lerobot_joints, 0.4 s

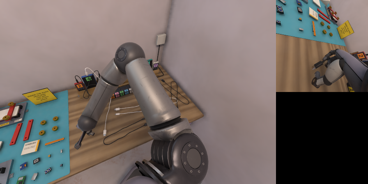R joints 117 24 36 119 49 41 -76, 444 -37 888, -11 -4 -99, 97 23 -12, 26, tips 13 13 91, 13 66 91, 5 37 62, -8 34 55. Torso joints 818. Base. Head -48 51. Camera 102 -58 1486, 43 -47 -77, -74 -67 0
{"j1.pos": 116.9, "j2.pos": 23.7, "j3.pos": 35.9, "j4.pos": 119.5, "j5.pos": 48.6, "j6.pos": 40.5, "j7.pos": -76.5, "grip.pos": 32, "thumb_x.pos": 12.9, "thumb_y.pos": 13.1, "thumb_z.pos": 90.9, "index_x.pos": 13.1, "index_y.pos": 66.0, "index_z.pos": 91.4, "middle_x.pos": 5.5, "middle_y.pos": 36.8, "middle_z.pos": 62.3, "ring_x.pos": -8.3, "ring_y.pos": 33.8, "ring_z.pos": 55.1, "t1.pos": 818.1, "forward.pos": 0.0, "left.pos": 0.0, "turn_left.pos": 0.0, "pan.pos": -47.7, "tilt.pos": 50.6}

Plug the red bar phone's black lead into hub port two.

{"j1.pos": 116.1, "j2.pos": 28.7, "j3.pos": 24.8, "j4.pos": 108.6, "j5.pos": 41.8, "j6.pos": -2.3, "j7.pos": -93.4, "grip.pos": 32, "thumb_x.pos": 12.9, "thumb_y.pos": 13.0, "thumb_z.pos": 90.9, "index_x.pos": 13.1, "index_y.pos": 65.5, "index_z.pos": 91.2, "middle_x.pos": 4.5, "middle_y.pos": 36.8, "middle_z.pos": 63.3, "ring_x.pos": -8.3, "ring_y.pos": 33.8, "ring_z.pos": 55.2, "t1.pos": 818.1, "forward.pos": 0.0, "left.pos": 0.0, "turn_left.pos": 0.0, "pan.pos": -47.5, "tilt.pos": 50.7}
